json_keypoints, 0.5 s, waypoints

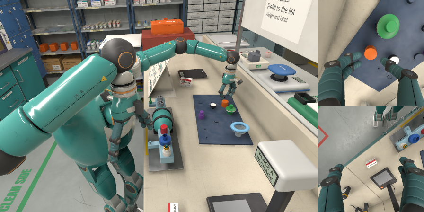R 384 -214 325, 0 0 -100, 0 100 0, 126, tips 0 -75 146, 12 74 147, -12 74 147. L 461 563 82, -2 0 -100, -42 -91 1, 43, tips 0 31 145, 12 -30 146, -12 -30 147. Base. Camera 671 -517 694, -45 71 -54, 86 51 -5
{"right": {"points": [383.9, -213.7, 445.2, 383.6, -286.9, 325.3, 383.7, -140.8, 325.1], "thumb": [0.0, -74.9, 145.6], "index": [11.5, 73.6, 146.7], "middle": [-11.5, 73.6, 146.7]}, "left": {"points": [463.3, 563.7, 201.7, 448.0, 534.6, 82.0, 474.9, 592.1, 81.4], "thumb": [0.0, 30.7, 145.3], "index": [11.5, -29.9, 146.3], "middle": [-11.5, -29.7, 146.9]}, "base": [0.0, 0.0, 0.000]}

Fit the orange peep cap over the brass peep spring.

{"right": {"points": [384.1, -213.9, 444.2, 383.9, -286.7, 324.0, 384.1, -140.6, 324.3]}, "left": {"points": [463.4, 563.6, 181.7, 448.2, 534.6, 61.9, 475.2, 592.1, 61.4], "thumb": [0.0, 30.9, 145.3], "index": [11.5, -30.0, 146.3], "middle": [-11.5, -29.8, 146.9]}, "base": [-0.2, -0.2, 0.000]}
